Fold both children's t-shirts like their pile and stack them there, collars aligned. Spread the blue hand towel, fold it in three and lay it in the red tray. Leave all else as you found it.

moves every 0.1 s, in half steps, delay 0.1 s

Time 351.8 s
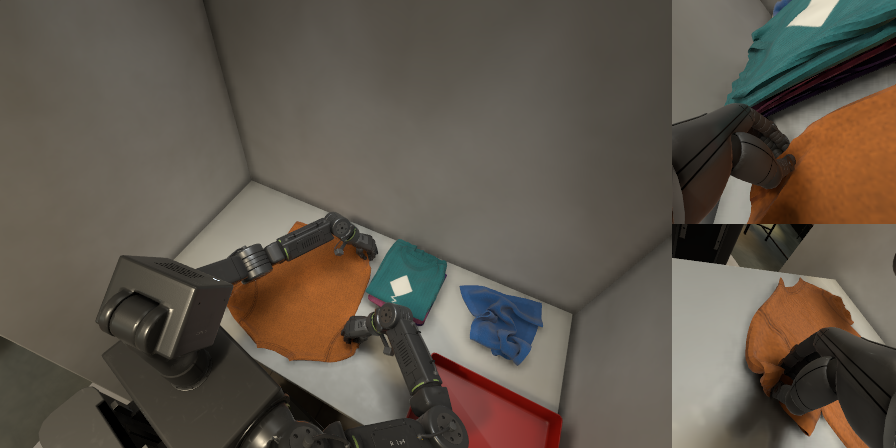C552 R510767346497600501401497513001t514536601i518550604m503551604r489548602l477550592e547708275 L522767420503600500400503503000t514462601i517450604m503450604r490452602l477451592e438715381

Ri499490497r500499500l500499500 L494502499t501489495r500502500l500501500
Rt501512495m501495499r500498500l500498500 Li499510496l500502500
Rt501513495i499489497 Li499511496m501504498
Ri499489496
R497504499t501514494i499488496m500495498r500499500l500499500 Lt501488495
Rr500498500l500499500 Lm500504499
hold
Rt501515494m500494498l500499500 Lr500501500
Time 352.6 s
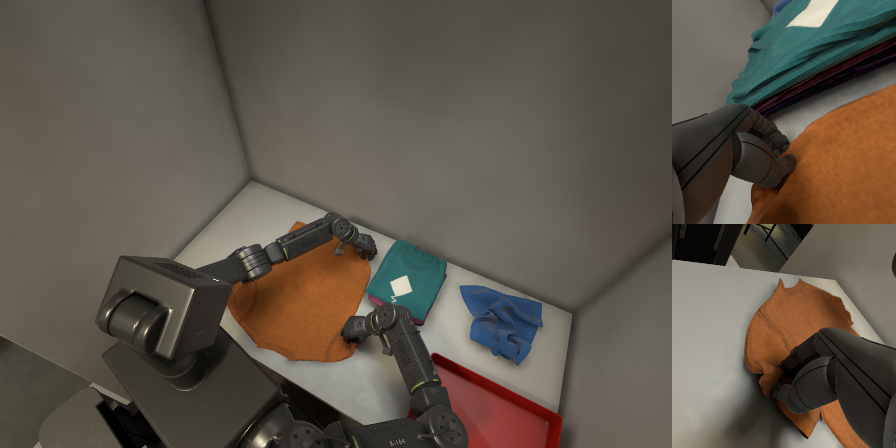C552 R509766346497600501401497513001t514535602i517549605m503549605r489544602l477546592e547708275 L522767420503600500400503503000t514461601i517450605m504451604r490454602l477453592e437715381

Ri500488495 Lt501488494i500512496m500505498
hold
Ri500487495l500499500
Lt501487494l500501500
hold
L496502500m500505498
R499500498 L496500500r500501500
R497494499 L494498499
R494484501 L494492499
R489474502500504500500t501516493r500499500 L494486499
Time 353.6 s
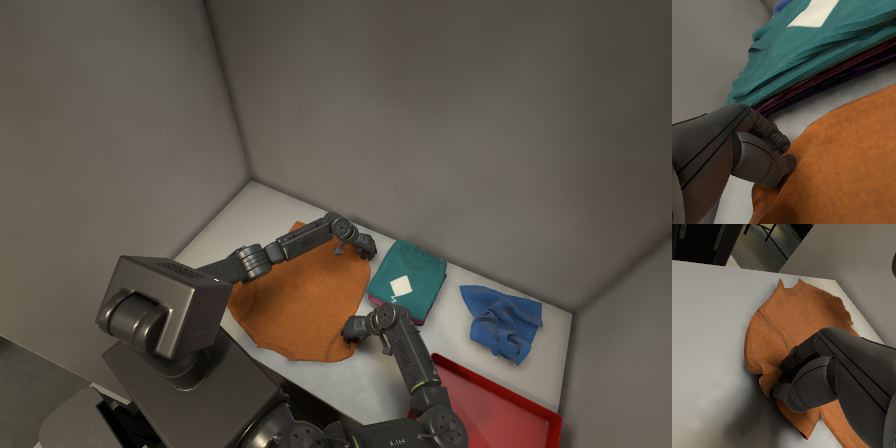C552 R509766346497600500401497513001t514536602i517549606m503549605r489543602l477545592e547708275 L522767420503600500400503503000t514462602i517450605m503451604r490456602l477454592e437715381

R485466502500506500500 L493482500501500497500
R482462502501508502500m501494497 L492480498
R477460505501508502500i499486495l500499500 L490480499
R470458509501510502500 L491478501i500512495
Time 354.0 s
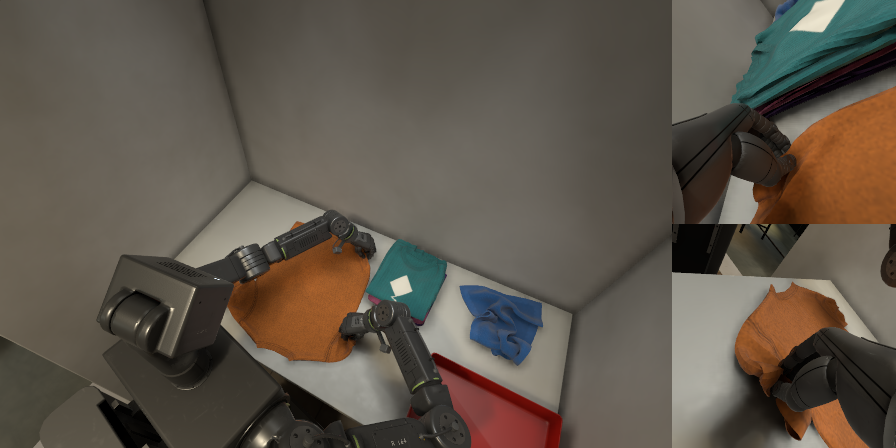C552 R507761346497600501401497516001t514536602i517550606m503549605r489543602l477545592e548706274 L521764420504600500400504502000t514461602i517450605m503451604r490456602l477454592e435716382

R461456513499514503500 L489478502
R453454515499516503500 L488476503
R445452518499520503500e502488518 L485476502500502500500
R442452520501522502500 L483476503
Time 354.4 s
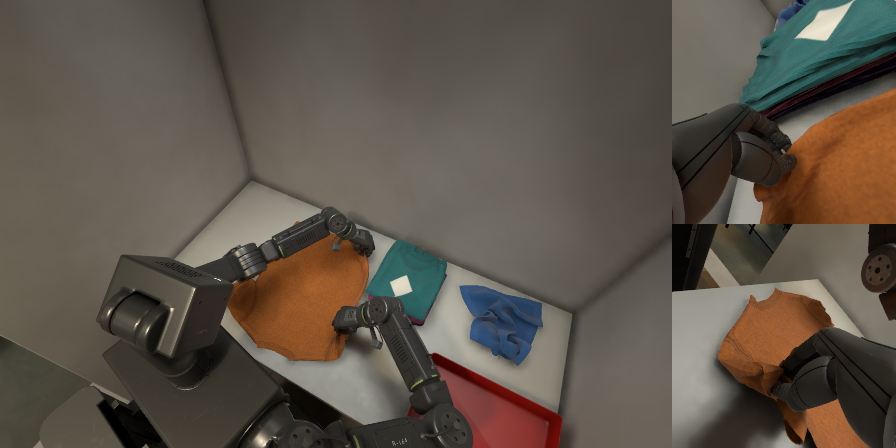C552 R502754348496600501403496523001t513536603i517550606m504549605r489543602l477544592e548705275 L520761420504600500400504502000t515462602i518451605m503451604r490456602l477454592e433716383

R448456518501520502500 L486480504
R457466515501516502500 L488484503
R472478508
L496494500
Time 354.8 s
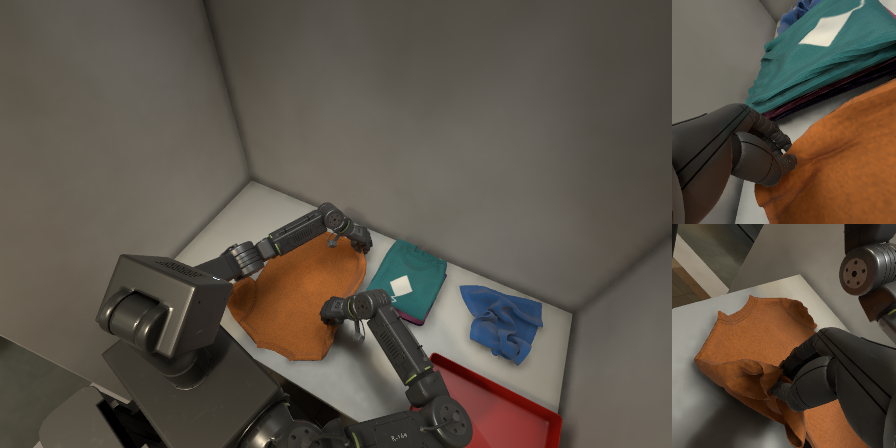C552 R494747352495600501406495533001t513536603i517549606m504549605r489543602l477544592e548703278 L518758421504600500400504503000t515462602i518451605m503452604r490456602l477454592e431716384

hold
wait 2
L498498497
R497500499500502500500 L498498497500502500500
R488500503500504500500 L493498500
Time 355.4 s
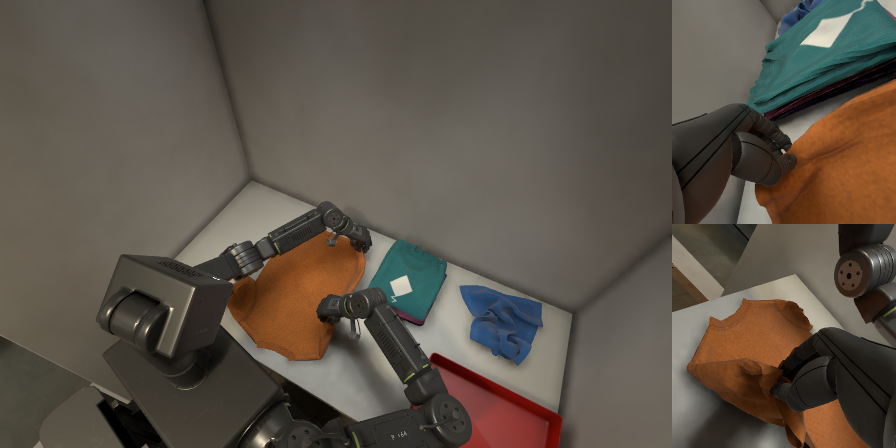C552 R491745352495600502407494536001t513536603i517549606m504549605r489543602l477544592e548703279 L517757422504600500400504503000t515462602i518451605m503452604r490456602l477454592e430716384

R475500509500510500500 L488496503500502500500
R459500514500516500500 L481496507500504500500
R448502518500520500500r500499500 L476496510500506500500
R442504520502520499500i500485495 L473496510500506500500
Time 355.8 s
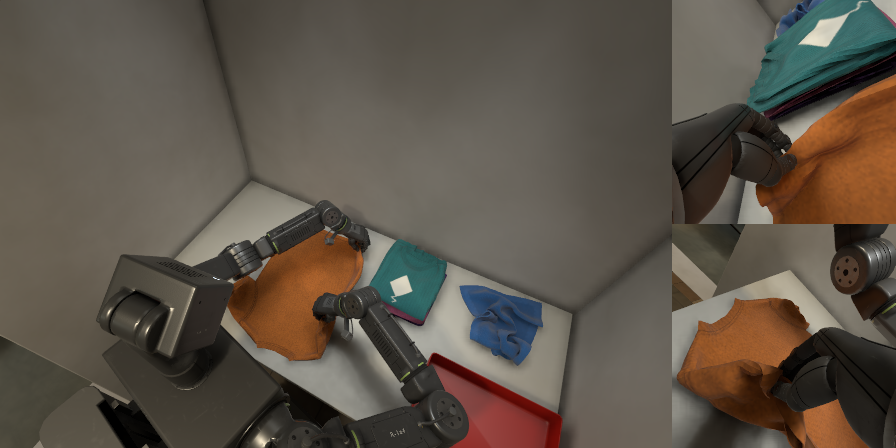C552 R487746354495600502409494542001t513536603i517549606m504549605r489543602l477544592e547704281 L515756422504600500400504505000t515462602i518451605m503452604r490456602l477454592e429716385

R442506520502520499500 L471498511500506500500
R445508518500520500500m500493497 L473498510
R450510517500520500500t502517492i500486494 L475500509500504500500
R451516516500518500500l500499500 L476502508500504500500
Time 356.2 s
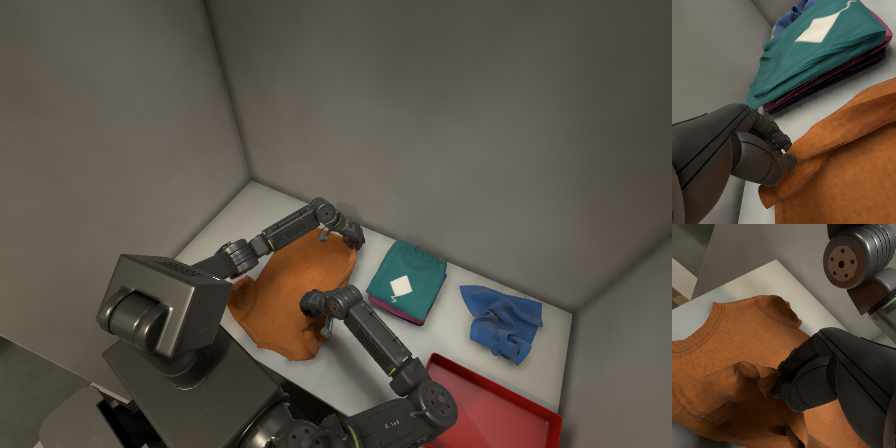C552 R477747358495600502415495552001t513535603i517548606m504548605r489542602l477544592e544706286 L511756425504600500400504508000t515461602i518451605m503452604r490456602l477454592e426716386

R455522514502516499500 L476506508500504500500
R456532513502514499500 L479510508500504500500
R458540512500512500500 L480516506
R462548512501512502500 L480520506500504500500
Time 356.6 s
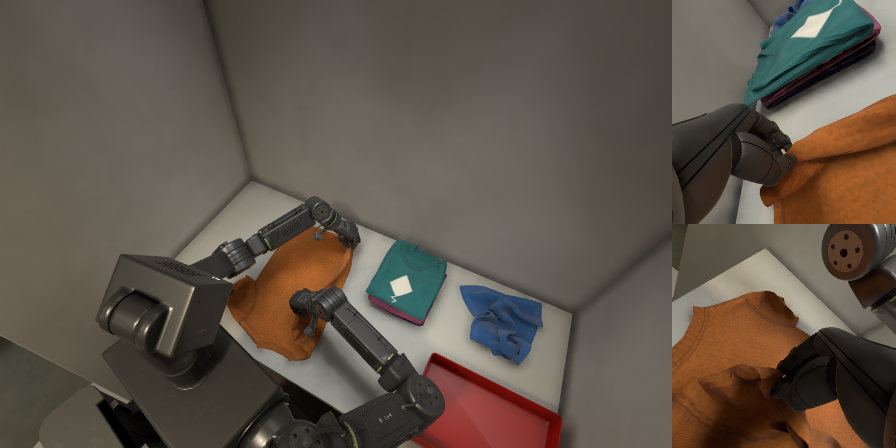C552 R470751361496600503420495560000t513535603i518548606m504548605r489542602l476543592e539711290 L507758426504600500401504511000t515461602i518451605m503452604r490456602l477454592e424717386

R464552511501512502500 L480524506
R472548508e475524509 L483522503
R479540504502506499500 L488518503
R489524502
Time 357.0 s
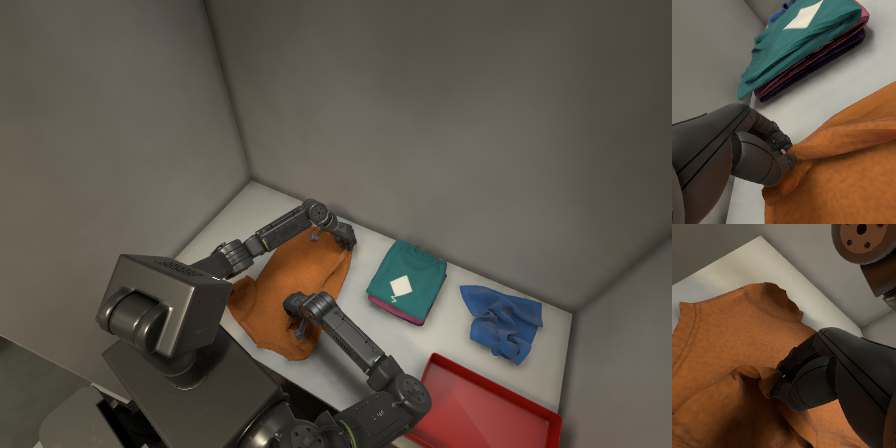C552 R464760363496600503424495565000t513535603i518548606m504548605r489542602l476543592e534716292 L504762427504600499401504512000t515461602i518451605m503452604r490456602l477454592e422717386

R494512499
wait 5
R501498497 L500498496
hold
hold
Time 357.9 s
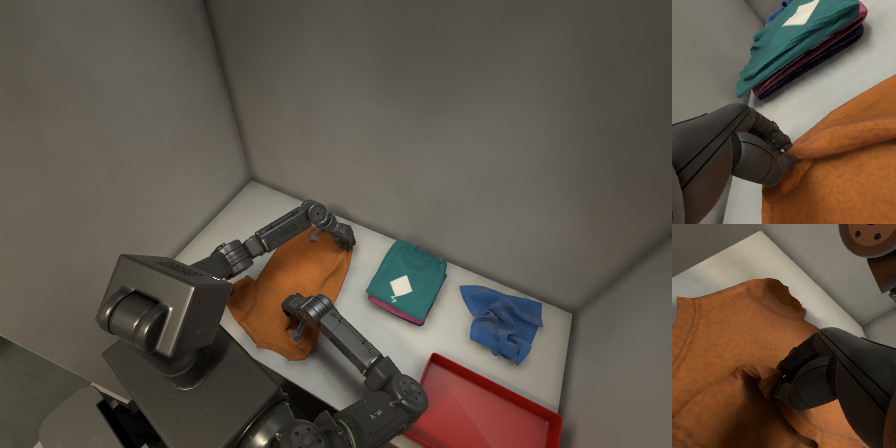C552 R463762363496600504425495566000t513535603i518548606m504548605r489542602l476543592e533718292 L504763428504600499401504512000t515461602i518451605m503452604r490456602l477454592e422718386

L501498497
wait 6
R499500498 Lt500490496i499510497m501504499
R497500499 L499500498t500492497i499509497m501503499
R494502501 Lt499496499i499507498m500501500r500498500l500498500
R490504504 L497502499t498504501i499502499m500499500r500495500l500495500
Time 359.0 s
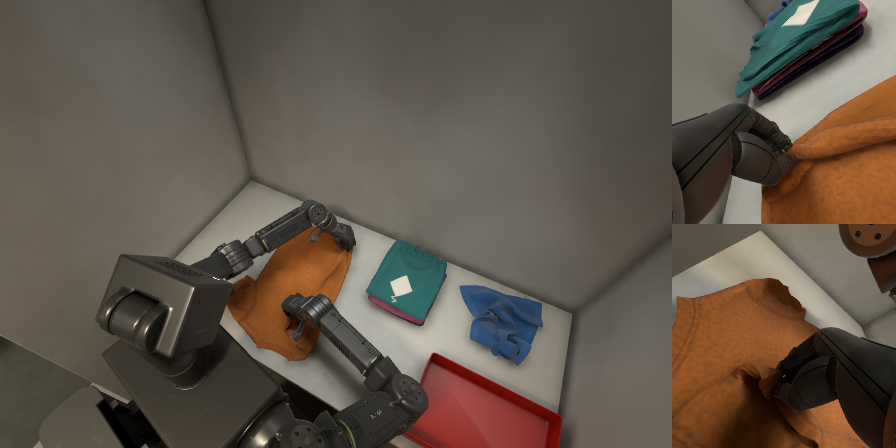C552 R463762363496600504425495566000t513535603i518548606m504548605r489542602l476543592e533718292 L504763428504600499401504512000t515462602i518451605m504452605r490456602l477454592e422718386

R487504506t501513495i499489496m500495498r500501500l500502500 Lt498513502i499495500m500494500r500493499l500490500
R484502505t500501499i499497498m500499499r500506500l500505500 L493502500t498510502i500498500m500497500r500494500l500495500
R483502506t500494501i500502499m500502500r500509500l500507500 L491500501t499513501i500492500m500493500r500492500l500493500
R481502507t500493502l500507500 L486500504t500505501i500497500m500498501r500496500l500497500
